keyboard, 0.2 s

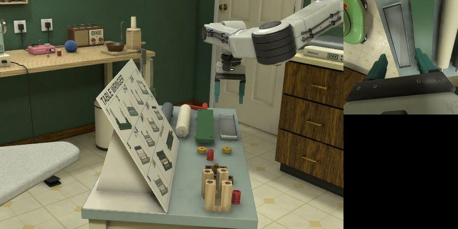R 203 409 1379, 0 100 0, -99 0 10, 70. Base. Camera 517, 1 32 95, 100 -2 0

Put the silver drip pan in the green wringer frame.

> a1 f8 s3 q1
